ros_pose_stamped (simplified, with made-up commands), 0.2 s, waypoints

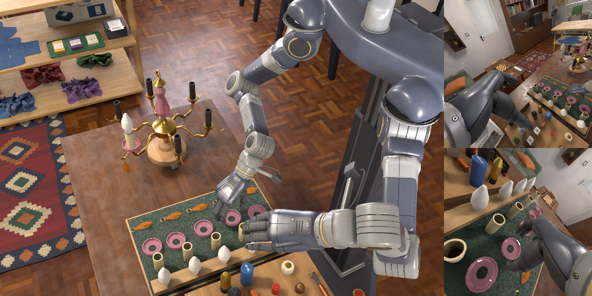R 403 -25 39, 0 0 -100, 97 24 0, 69, tips 15 5 125, 24 89 125, 6 89 125, -10 40 66, -21 39 59. L 486 310 432, -7 -42 -91, -85 50 -16, 96, tips 15 12 123, 21 -106 124, 4 -106 125, -13 -107 122, -28 -104 102. Base. Camera 830 738 1217, -32 -62 -72, -89 45 0
right_pose: {position: {x: 0.4032, y: -0.0251, z: 0.0386}, orientation: {x: 0.618, y: 0.786, z: -0.001, w: 0.003}}
right_gripper: {position: 0.0693}
right_thumb: {thumb_x: 0.0149, thumb_y: 0.0047, thumb_z: 0.1247}
right_index: {index_x: 0.0237, index_y: 0.0888, index_z: 0.1254}
right_middle: {middle_x: 0.0060, middle_y: 0.0892, middle_z: 0.1253}
right_ring: {ring_x: -0.0098, ring_y: 0.0402, ring_z: 0.0661}
right_little: {little_x: -0.0213, little_y: 0.0393, little_z: 0.0595}
left_pose: {position: {x: 0.4863, y: 0.3102, z: 0.4320}, orientation: {x: 0.470, y: -0.856, z: 0.169, w: 0.134}}
left_gripper: {position: 0.0960}
left_thumb: {thumb_x: 0.0151, thumb_y: 0.0120, thumb_z: 0.1231}
left_index: {index_x: 0.0211, index_y: -0.1057, index_z: 0.1242}
left_middle: {middle_x: 0.0040, middle_y: -0.1062, middle_z: 0.1253}
left_ring: {ring_x: -0.0125, ring_y: -0.1069, ring_z: 0.1215}
left_little: {little_x: -0.0281, little_y: -0.1044, little_z: 0.1022}
base: {forward: 0.0000, left: 0.0000, turn_left: 0.000}

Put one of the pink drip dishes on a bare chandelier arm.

right_pose: {position: {x: 0.4026, y: -0.0248, z: 0.0251}, orientation: {x: 0.619, y: 0.786, z: -0.001, w: 0.002}}
right_gripper: {position: 0.0591}
right_thumb: {thumb_x: 0.0149, thumb_y: 0.0117, thumb_z: 0.1247}
right_index: {index_x: 0.0237, index_y: 0.0808, index_z: 0.1254}
right_middle: {middle_x: 0.0060, middle_y: 0.0812, middle_z: 0.1253}
right_ring: {ring_x: -0.0098, ring_y: 0.0402, ring_z: 0.0665}
right_little: {little_x: -0.0206, little_y: 0.0395, little_z: 0.0596}
left_pose: {position: {x: 0.4863, y: 0.3103, z: 0.4319}, orientation: {x: 0.470, y: -0.856, z: 0.169, w: 0.134}}
base: {forward: 0.0003, left: -0.0006, turn_left: 0.000}
